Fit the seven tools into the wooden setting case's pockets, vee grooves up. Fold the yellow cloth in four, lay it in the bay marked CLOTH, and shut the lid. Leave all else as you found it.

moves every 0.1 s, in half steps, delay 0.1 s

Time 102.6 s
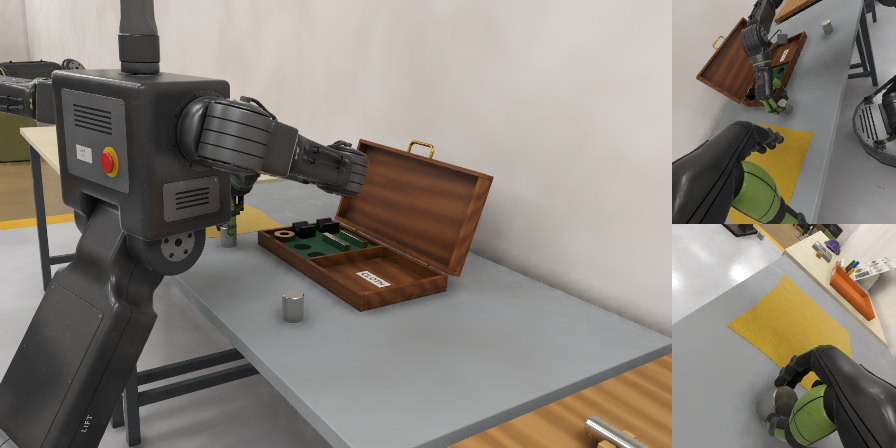C517 R436619620500600500445500583032t515523624i524568625m506573625r490540566l479539559e505566547 L362583637501600500402501521096t515512623i521394624m504394625r487393622l472396602e306536579

Rt502526492i498486496m500488496r500500497
R501498498t502528491i498486496m499487496r500500497l500500498
Rt502529490i498485495m499485495r500500497l500500498
Rr500500497l500500498
Rl500501498
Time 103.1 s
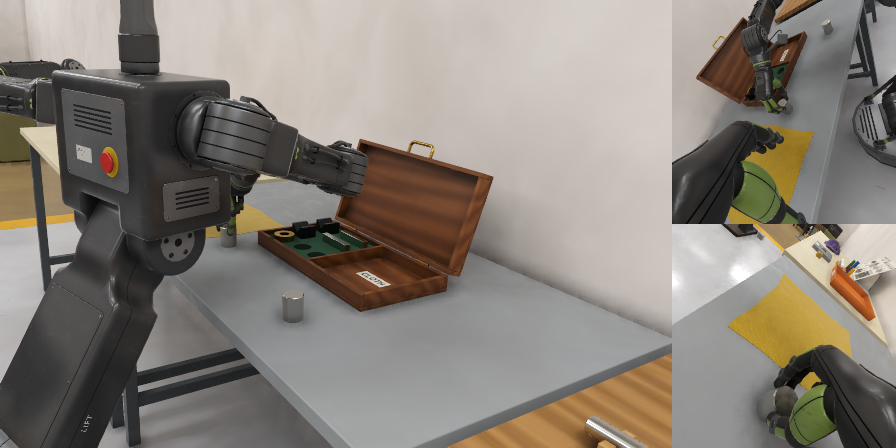C517 R436619620500600500445500583029t515525624i524566625m506572625r490540560l479540554e505566547 L362583637501600500402501521096t515512623i521394624m504394625r487393622l472396602e306536579

Rr500501497l500501498
hold
Rl500501498
hold
Rr500501499
hold
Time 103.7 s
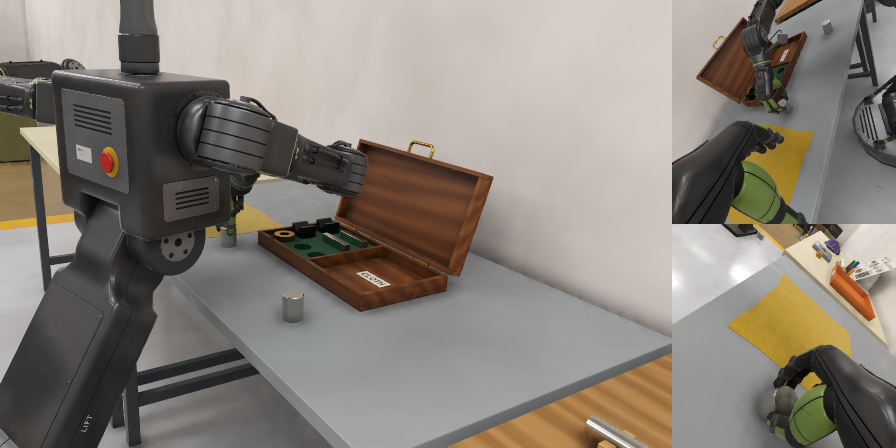C517 R436619620500600500445500583029t515525624i525566625m506572625r490541557l478541551e505566547 L362583637501600500402501521096t515512623i521394624m504394625r487393622l472396602e306536579

hold
Rr500501499
R503500499
hold
Rt502531489i497484495m500484495r499501500
Rt503534487i497482494m500482494
R502496496t504540482i496479492m500479492
